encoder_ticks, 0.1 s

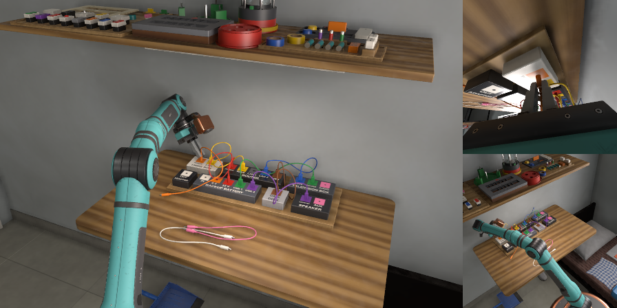R joints -32 34 63 -31 102 120, 842 360 78, 1 -59 -80, 100 1 0, 9. Base. Camera -248 -594 864, 71 52 -48, 59 -81 1
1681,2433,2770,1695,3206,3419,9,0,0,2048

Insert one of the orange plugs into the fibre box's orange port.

1680,2434,2767,1694,3208,3418,24,0,0,2048
